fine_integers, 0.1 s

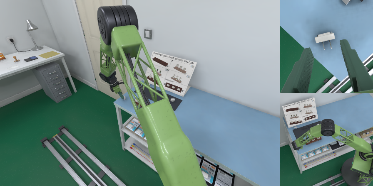R 850 196 838, 7 -33 -94, -98 -20 0, 44. Head -9 39. Camera 25 181 1525, 77 -12 -63, -16 -99 0
84974,19647,83758,22433,-18337,3983,4435,-1609,6792

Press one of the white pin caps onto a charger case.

85075,19322,82858,22446,-18331,3982,4435,-1611,6791
